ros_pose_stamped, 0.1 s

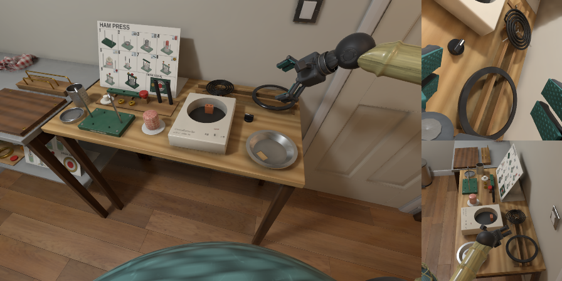R 729 -316 1022, 53 48 -70, 84 -19 51, 112. Camera 130 -9 1400, 68 -6 -73, -9 -100 0
pose: {position: {x: 0.7293, y: -0.3159, z: 1.0224}, orientation: {x: 0.667, y: 0.636, z: 0.388, w: 0.010}}
gripper: {position: 0.1119}

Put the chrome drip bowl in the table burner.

pose: {position: {x: 0.7052, y: -0.3184, z: 1.0110}, orientation: {x: 0.696, y: 0.628, z: 0.343, w: -0.053}}
gripper: {position: 0.1120}
